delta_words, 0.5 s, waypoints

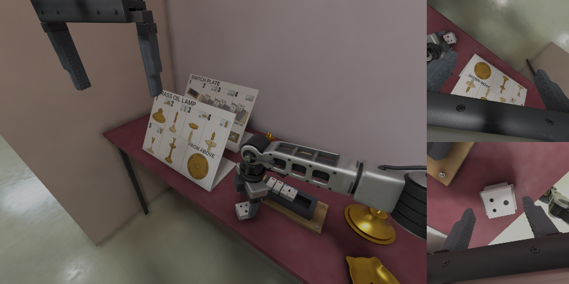R 104 477 335, 0 100 0, 25 0 -97, 68. L -139 82 255, 0 100 0, -98 0 21, 110. Base. Head 12 36. Camera 542, 0 59 81, 100 0 0

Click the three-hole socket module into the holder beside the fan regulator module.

R left 4 down 29 near 2 tipaway 0 L right 0 B500500500
